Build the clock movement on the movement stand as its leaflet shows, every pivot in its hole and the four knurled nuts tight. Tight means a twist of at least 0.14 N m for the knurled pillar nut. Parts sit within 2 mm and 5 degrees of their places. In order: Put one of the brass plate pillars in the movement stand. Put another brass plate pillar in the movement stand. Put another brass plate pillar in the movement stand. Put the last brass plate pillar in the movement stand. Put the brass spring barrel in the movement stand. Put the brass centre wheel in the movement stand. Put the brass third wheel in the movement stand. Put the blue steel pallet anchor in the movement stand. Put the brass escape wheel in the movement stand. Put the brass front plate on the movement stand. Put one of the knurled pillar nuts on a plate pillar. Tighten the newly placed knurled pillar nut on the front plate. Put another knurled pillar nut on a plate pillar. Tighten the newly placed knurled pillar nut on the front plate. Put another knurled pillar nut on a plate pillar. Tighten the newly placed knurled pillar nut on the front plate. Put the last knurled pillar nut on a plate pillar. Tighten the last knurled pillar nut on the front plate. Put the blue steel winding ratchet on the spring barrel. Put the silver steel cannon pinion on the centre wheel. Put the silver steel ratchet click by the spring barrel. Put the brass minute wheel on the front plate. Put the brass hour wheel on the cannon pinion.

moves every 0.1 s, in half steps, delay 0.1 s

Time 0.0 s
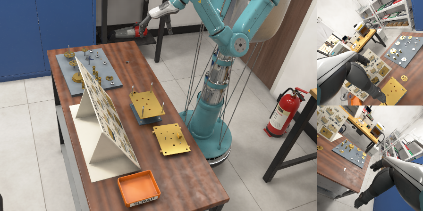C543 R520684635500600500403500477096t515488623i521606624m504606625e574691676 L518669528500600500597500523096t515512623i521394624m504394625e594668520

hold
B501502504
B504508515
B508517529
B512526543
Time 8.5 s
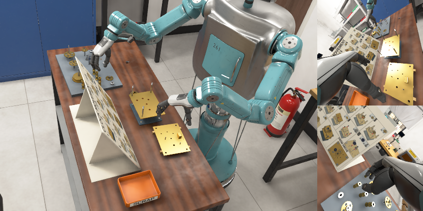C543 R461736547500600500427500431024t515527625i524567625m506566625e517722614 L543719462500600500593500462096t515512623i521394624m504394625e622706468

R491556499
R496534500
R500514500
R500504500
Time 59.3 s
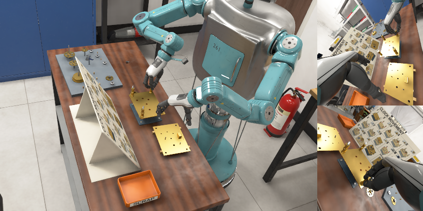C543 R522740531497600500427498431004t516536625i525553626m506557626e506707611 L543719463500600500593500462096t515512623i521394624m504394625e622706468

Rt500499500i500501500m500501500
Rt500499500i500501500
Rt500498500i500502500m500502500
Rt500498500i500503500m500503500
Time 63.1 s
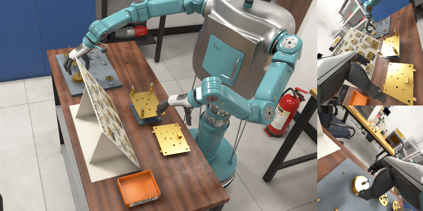C543 R434747554500600500408500460063t515508624i524586625m507586625e501696622 L543719462500600500593500462096t515512623i521394624m504394625e622706468

R503534501
R502532499
R500524500
R498514501
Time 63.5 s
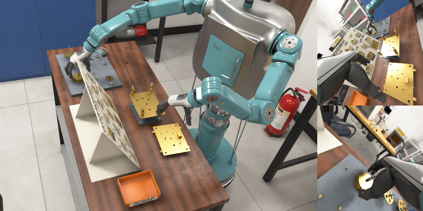C543 R434753554500600500408500460063t515508624i524586625m507586625e502698621 L543719463500600500593500462096t515512623i521394624m504394625e622706468

hold
hold
Rt500504500i500498500m500497500
Rt500506500i500495500m500495500
Rt500506500
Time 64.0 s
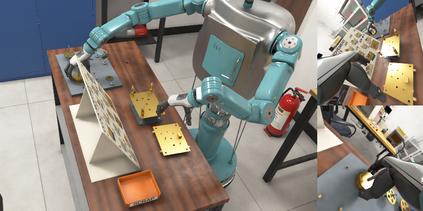C543 R434755555500600500408500460058t515511624i524584625m506583625e502699621 L543719463500600500593500462096t515512623i521394624m504394625e622706468

Rt500505500i500495500m500495500
Rt500504500i500495500m500495500
Rt500499500i500495500m500500501
Rt500501500i500499500m500499500
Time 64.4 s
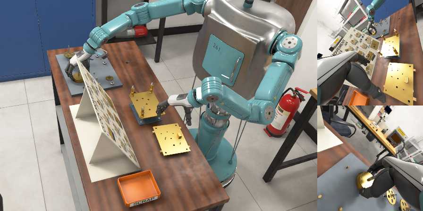C543 R434755555500600500408500460052t515513625i524579626m506580625e502699621 L543719462500600500593500462096t515512623i521394624m504394625e622706468

Rt500506499i500499499m500498499
Rt500511499i499497500m500496499
Rt500511499i499496500m500496499
Rt500511499i499494500m500494499
R500500500
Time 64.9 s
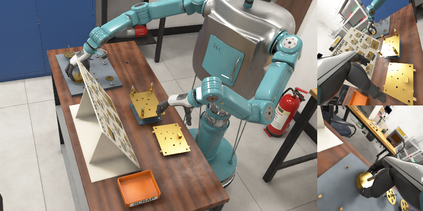C543 R434755555500600500408500460050t515515624i524579626m506580625e502699621 L543719463500600500593500462096t515512623i521394624m504394625e622706468

hold
Rt501511499
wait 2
R500494500
R500488500
R500482500
R500482500
R500488500
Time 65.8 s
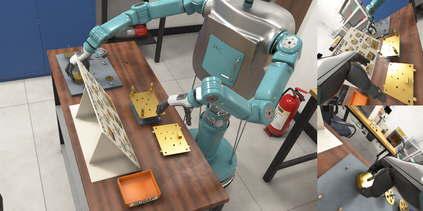C543 R434753555500600500408500460050t515515624i524579626m506580625e501698622 L543719463500600500593500462096t515512623i521394624m504394625e622706468

R500494500
R500496500
hold
hold
hold
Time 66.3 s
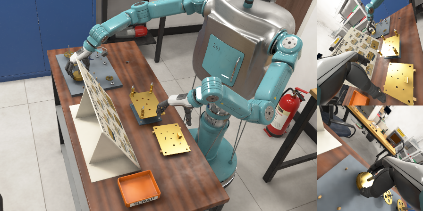C543 R434752555500600500408500460050t515515624i524579626m506580625e501698622 L543719463500600500593500462096t515512623i521394624m504394625e622706468

R500484500
R502464499
R510438494
R524422486
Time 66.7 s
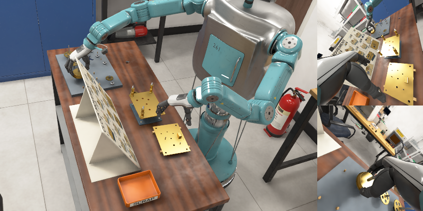C543 R435745554500600500408500460050t515515624i524579626m506580625e501695623 L543719463500600500593500462096t515512623i521394624m504394625e622706468

R548426470
R571444456e496486500
R585464448500502500500e497494493
R588476447e498502484
